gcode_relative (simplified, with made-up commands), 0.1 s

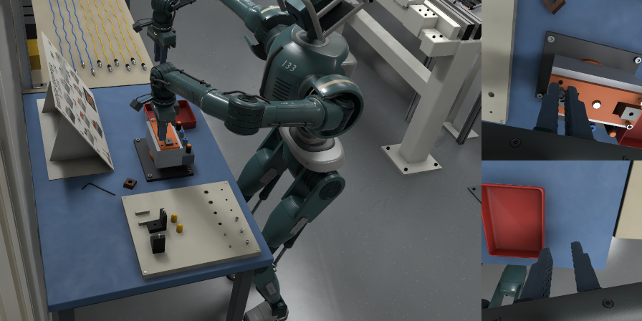R 392 -341 164, 1 0 -100, 29 -96 0, 24. L 474 17 131, -1 0 -100, 0 -100 0, 9. Base. Camera 821 1250 1155, -34 -68 -65, -93 34 13

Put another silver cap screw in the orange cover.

T2 G91 G1 X-0.3 Y0.0 Z-0.8 A0.0 B0.0 C0.0 S0.0
